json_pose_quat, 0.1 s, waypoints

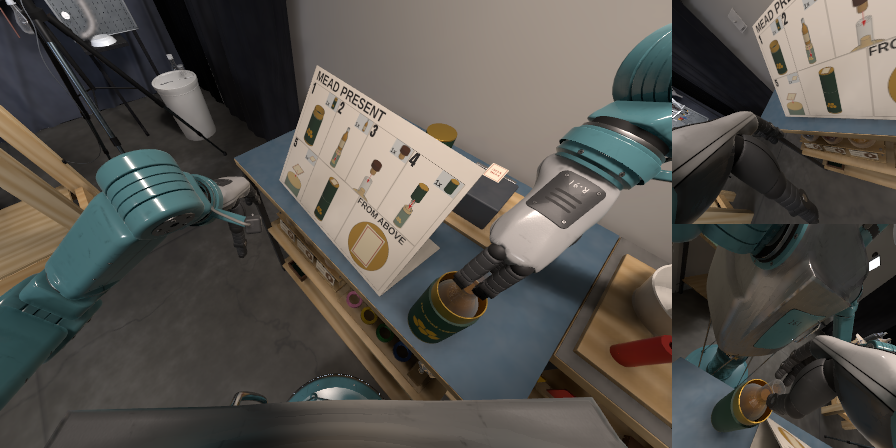R 276 -183 229, 0 0 -100, -53 85 0, 23, tips 15 27 124, 22 65 125, 3 66 126. L 433 159 124, 0 0 -100, -100 0 0, 96, tips 15 12 123, 21 -106 124, 4 -106 125. Base. Camera 162 -1 499, 58 -1 -81, -2 -100 0
{"right": {"position": [0.276, -0.183, 0.229], "rotation": [0.001, -0.277, 0.961, 0.001], "gripper": 0.023, "thumb": [0.015, 0.027, 0.124], "index": [0.022, 0.065, 0.125], "middle": [0.003, 0.066, 0.126]}, "left": {"position": [0.433, 0.159, 0.124], "rotation": [0.000, -0.707, 0.707, 0.000], "gripper": 0.096, "thumb": [0.015, 0.012, 0.123], "index": [0.021, -0.106, 0.124], "middle": [0.004, -0.106, 0.125]}, "base": [0.000, 0.000, 0.000]}

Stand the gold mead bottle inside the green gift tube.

{"right": {"position": [0.277, -0.183, 0.276], "rotation": [-0.002, -0.272, 0.962, -0.002], "gripper": 0.042, "thumb": [0.015, 0.018, 0.124], "index": [0.022, 0.074, 0.125], "middle": [0.003, 0.075, 0.125]}}
